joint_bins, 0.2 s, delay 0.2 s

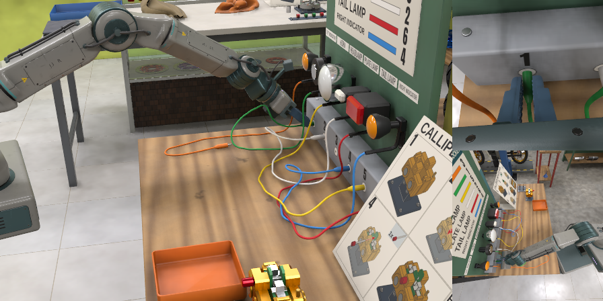R joints 3 60 2 62 -48 15 -126, 884 -72 49, 72 -20 -67, -25 -97 2, 11. Torso joints 467. Camera 129 -1277 639, 36 83 -43, 91 -41 -3

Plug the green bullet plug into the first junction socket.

127 127 127 129 128 128 129 59 128
